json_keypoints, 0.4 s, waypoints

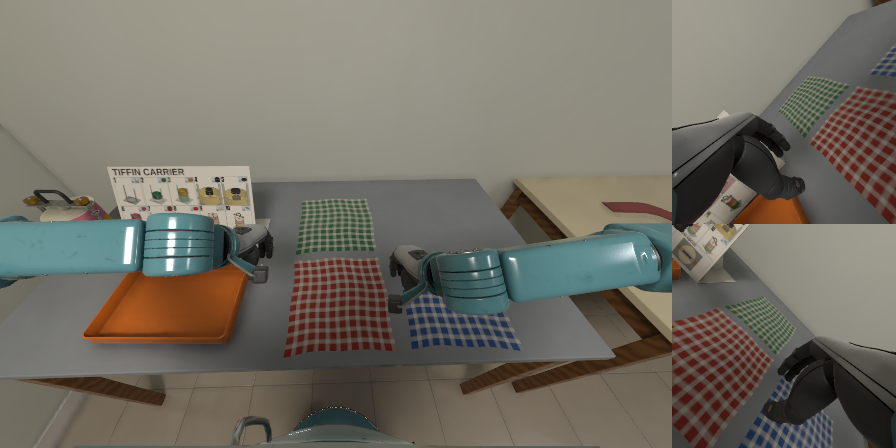R 378 -139 187, 0 0 -100, 100 9 0, 43, tips 15 18 124, 21 75 125, 4 76 125. L 402 156 223, 0 1 -100, -100 10 0, 44, tips 15 -18 125, 21 -76 125, 4 -76 125. Base. Head 0 46. Camera 135 -1 624, 69 0 -72, 0 -100 0
{"right": {"points": [378.1, -139.0, 307.4, 346.3, -141.4, 187.4, 409.2, -136.0, 187.3], "thumb": [14.7, 17.6, 124.3], "index": [21.0, 75.4, 125.4], "middle": [4.2, 75.9, 125.1]}, "left": {"points": [402.4, 155.6, 342.9, 370.6, 159.3, 223.0, 433.9, 153.2, 222.9], "thumb": [14.6, -17.5, 124.7], "index": [21.1, -76.1, 125.1], "middle": [4.5, -76.1, 125.5]}, "base": [0.0, 0.0, 0.000], "head": [0.001, 0.803]}

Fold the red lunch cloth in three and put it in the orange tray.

{"right": {"points": [378.0, -137.8, 307.6, 346.6, -140.4, 187.7, 408.8, -135.1, 187.5], "thumb": [14.7, 17.7, 124.3], "index": [21.0, 75.3, 125.1], "middle": [4.0, 76.0, 124.9]}, "left": {"points": [402.7, 156.4, 342.7, 370.8, 159.9, 222.8, 434.2, 153.8, 222.7], "thumb": [14.7, -17.6, 124.8], "index": [21.1, -75.9, 125.1], "middle": [4.4, -76.0, 125.5]}, "base": [-2.6, -6.2, -0.003], "head": [0.003, 0.803]}
